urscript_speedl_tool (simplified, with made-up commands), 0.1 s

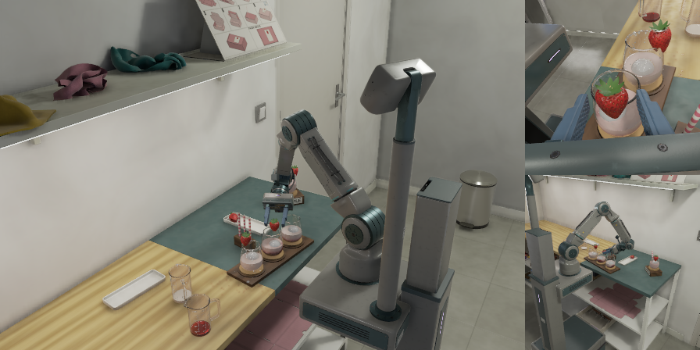R 27 887 1521, -16 43 -89, -98 5 20, 53. Base. Camera 1015, -1 42 91, 100 2 0

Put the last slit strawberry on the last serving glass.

speedl(in_tool([-0.003, 0.004, -0.077, 0.00, 0.00, 0.00]), a=5)
rq_move(133)
set_base([0.000, 0.000, 0.00])
